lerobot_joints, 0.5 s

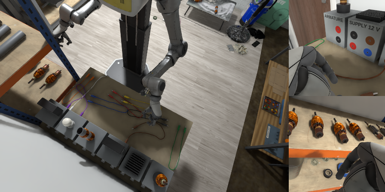R joints -34 11 -12 134 -12 -64 49, 327 -329 847, 12 17 -98, 82 -57 0, 13, tips 16 30 122, 18 72 124, 7 47 80, -11 44 71. L joints -11 26 -5 111 -5 -59 89, 516 450 858, 46 -26 -85, -49 -87 0, 13, tips 16 -30 122, 18 -71 123, 7 -47 80, -11 -43 71. Torso joints 841. Base. Camera 739 485 1720, -38 -13 -92, -49 87 8
{"right_j1.pos": -34.1, "right_j2.pos": 11.3, "right_j3.pos": -11.7, "right_j4.pos": 133.9, "right_j5.pos": -12.4, "right_j6.pos": -64.5, "right_j7.pos": 48.8, "right_grip.pos": 13, "right_thumb_x.pos": 16.3, "right_thumb_y.pos": 29.9, "right_thumb_z.pos": 121.8, "right_index_x.pos": 18.1, "right_index_y.pos": 71.8, "right_index_z.pos": 123.9, "right_middle_x.pos": 6.7, "right_middle_y.pos": 47.2, "right_middle_z.pos": 80.1, "right_ring_x.pos": -10.7, "right_ring_y.pos": 43.9, "right_ring_z.pos": 71.1, "left_j1.pos": -11.3, "left_j2.pos": 26.0, "left_j3.pos": -5.2, "left_j4.pos": 110.9, "left_j5.pos": -5.5, "left_j6.pos": -58.6, "left_j7.pos": 89.2, "left_grip.pos": 13, "left_thumb_x.pos": 16.3, "left_thumb_y.pos": -30.0, "left_thumb_z.pos": 121.8, "left_index_x.pos": 17.7, "left_index_y.pos": -71.2, "left_index_z.pos": 123.3, "left_middle_x.pos": 7.0, "left_middle_y.pos": -47.2, "left_middle_z.pos": 79.7, "left_ring_x.pos": -10.7, "left_ring_y.pos": -43.1, "left_ring_z.pos": 71.0, "t1.pos": 841.2, "forward.pos": 0.0, "left.pos": 0.0, "turn_left.pos": 0.0}

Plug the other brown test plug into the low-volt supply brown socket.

{"right_j1.pos": -34.1, "right_j2.pos": 11.3, "right_j3.pos": -11.7, "right_j4.pos": 133.9, "right_j5.pos": -12.4, "right_j6.pos": -64.5, "right_j7.pos": 48.8, "right_grip.pos": 13, "right_thumb_x.pos": 16.5, "right_thumb_y.pos": 29.3, "right_thumb_z.pos": 121.8, "right_index_x.pos": 18.1, "right_index_y.pos": 71.6, "right_index_z.pos": 123.9, "right_middle_x.pos": 6.9, "right_middle_y.pos": 47.4, "right_middle_z.pos": 79.4, "right_ring_x.pos": -10.7, "right_ring_y.pos": 44.0, "right_ring_z.pos": 70.3, "left_j1.pos": -10.9, "left_j2.pos": 25.5, "left_j3.pos": -5.7, "left_j4.pos": 109.0, "left_j5.pos": -5.9, "left_j6.pos": -56.6, "left_j7.pos": 89.2, "left_grip.pos": 12, "left_thumb_x.pos": 16.4, "left_thumb_y.pos": -31.5, "left_thumb_z.pos": 121.8, "left_index_x.pos": 17.6, "left_index_y.pos": -69.5, "left_index_z.pos": 123.2, "left_middle_x.pos": 6.9, "left_middle_y.pos": -47.3, "left_middle_z.pos": 79.8, "left_ring_x.pos": -10.8, "left_ring_y.pos": -43.5, "left_ring_z.pos": 70.3, "t1.pos": 841.1, "forward.pos": 0.1, "left.pos": 0.0, "turn_left.pos": 0.0}
